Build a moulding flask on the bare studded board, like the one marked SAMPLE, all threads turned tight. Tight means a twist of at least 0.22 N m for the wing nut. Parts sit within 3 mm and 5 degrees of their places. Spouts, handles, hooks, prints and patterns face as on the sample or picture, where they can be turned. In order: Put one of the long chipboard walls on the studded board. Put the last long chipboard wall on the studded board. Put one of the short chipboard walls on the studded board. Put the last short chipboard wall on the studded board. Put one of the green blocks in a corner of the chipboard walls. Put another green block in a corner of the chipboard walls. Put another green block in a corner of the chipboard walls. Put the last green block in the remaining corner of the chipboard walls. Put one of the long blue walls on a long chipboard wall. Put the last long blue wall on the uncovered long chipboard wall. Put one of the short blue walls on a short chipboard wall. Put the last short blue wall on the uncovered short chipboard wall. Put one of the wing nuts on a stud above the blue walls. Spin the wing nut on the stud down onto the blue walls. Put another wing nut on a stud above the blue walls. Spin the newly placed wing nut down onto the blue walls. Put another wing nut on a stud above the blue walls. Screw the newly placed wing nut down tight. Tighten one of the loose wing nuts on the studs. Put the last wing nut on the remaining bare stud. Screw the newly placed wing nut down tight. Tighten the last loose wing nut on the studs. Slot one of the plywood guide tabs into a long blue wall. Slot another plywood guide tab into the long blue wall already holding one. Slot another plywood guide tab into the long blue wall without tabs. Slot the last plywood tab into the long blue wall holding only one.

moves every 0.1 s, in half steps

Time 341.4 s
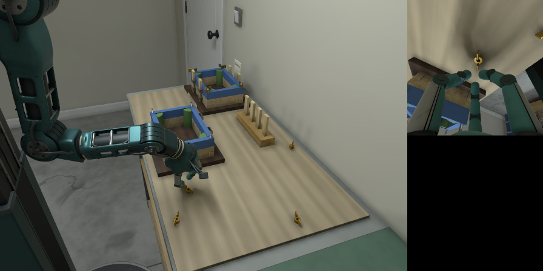C534 R482665426498595531403506475018t500482653i515509653m485509652e400609401

R500524500
R500526500
R500524500
R500518500
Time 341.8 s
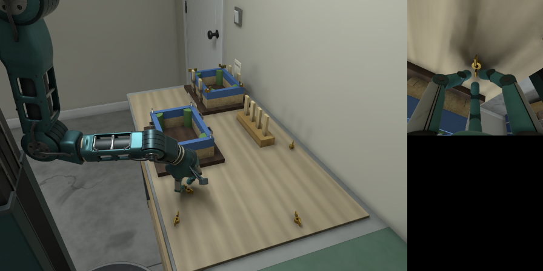C534 R482669426498595531403506475018t500482653i515509653m485509652e400609401

R500514500
hold
hold
Rt500503500i498499500m502499500
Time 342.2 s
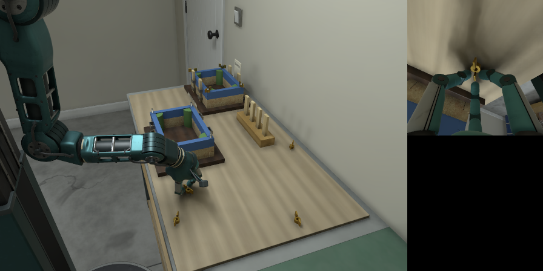C534 R482672426498595531403506475018t500482653i514508652m485509652e401609401

Rt500505500i496497500m504498500
Rt500505500
Rt500505500i495497500m504498500
Rt500505500i495497500m504498500
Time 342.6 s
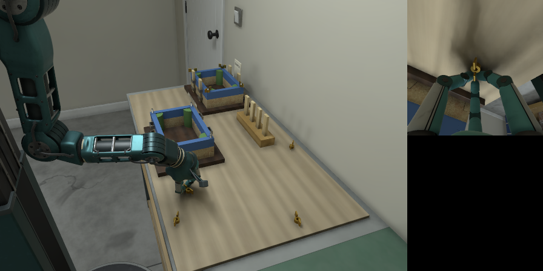C534 R482672426498595531403506475007t500489653i510506653m489507652e400609401

Rt500505500i495497500m504498500
Rt500500499i500500499m504497500
Ri500500499m505497500
Rm505497500
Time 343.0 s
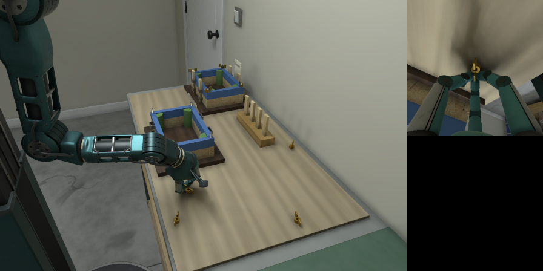C534 R482672426498595531403506475003t500489652i510506653m493504653e400609401

Rt500512495i485491492m512493492
Rt500521489i475485482m521488482
Rt500522488i473484480m522487481
Rm520488483
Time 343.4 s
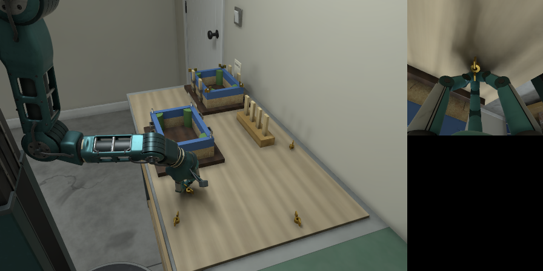C534 R482672426498595531403506475000t500492652i507504652m497502651e400609401

R500496500i475485481
R500488500
R500478500
R501470499
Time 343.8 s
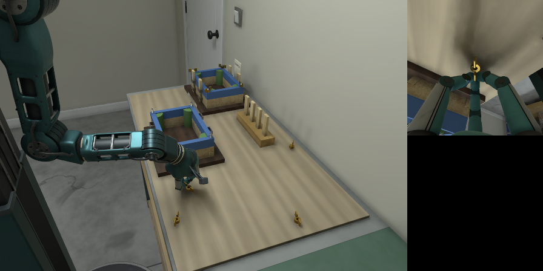C534 R482669426498595531403506475000t500492652i507504652m497502651e400609401

R500466500
R500466500
R500470500
R500476500
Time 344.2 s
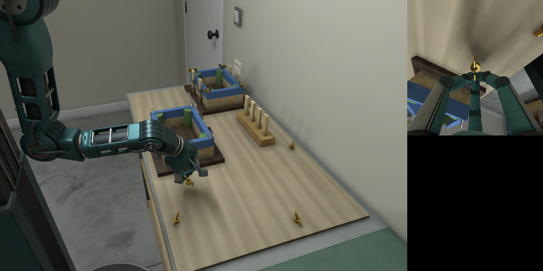C534 R482662426498595531403506475000t500492652i507504652m497502651e400609401

hold
R500496500t500520487i475484480m519489484
hold
hold
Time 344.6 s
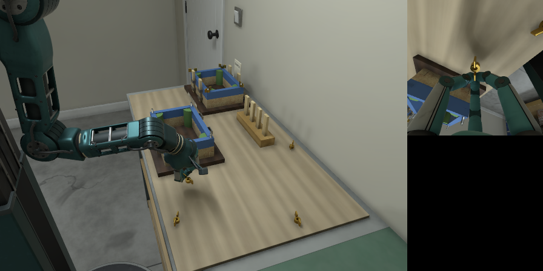C534 R482660425498595531403506475000t500492652i507504652m497502651e400609401

R500484506500494497500
R501468514500486492500i475484480
R500460530498480487500i475484480
R496458545498474487500i475484480
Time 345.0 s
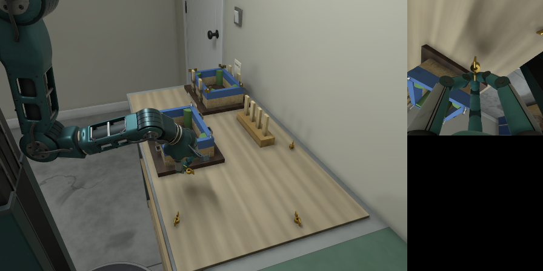C534 R482653430501596530408512464000t500492652i507504652m497502651e400609400

R497460560498470487500i475484480
R500462571497468486500i475484480
R500466579498468487500t500522486i474483478m520488483
R499470584500468489500t500520488i475484480m518489485
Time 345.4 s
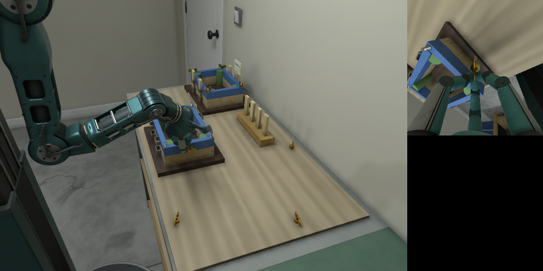C534 R482646446504596528421520443000t500492652i507504652m497502651e404609398

R501472585500466489500t500523485i472482476m521487481
R499474586498466490500t501525483i469480472m524486478
R499476589497466494500t501528480i467479468m527484474
R498480591496466496500i467479469
